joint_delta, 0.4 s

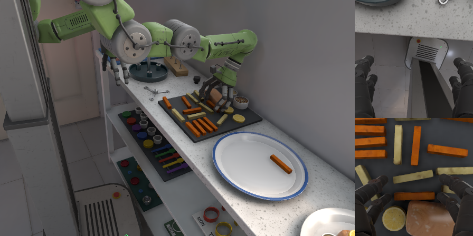R joints -15 28 42 17 125 145 38, 516 -74 44, -40 -6 -91, -15 99 0, 83, tips 18 -50 146, 18 49 147, -18 50 147, -18 -49 147. L joints -5 -63 35 138 125 141 -126, 184 189 70, 0 0 -100, 22 -98 0, 126, tips 18 74 147, 18 -74 147, -18 -74 147, -18 74 147. Torso joints 808. Base. Camera 30 -806 565, 35 74 -58, 93 -37 9

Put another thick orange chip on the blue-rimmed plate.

R500498493508505493505501t500500500i500500500m500500500r500500500 L500500499501501499500500 B500500500
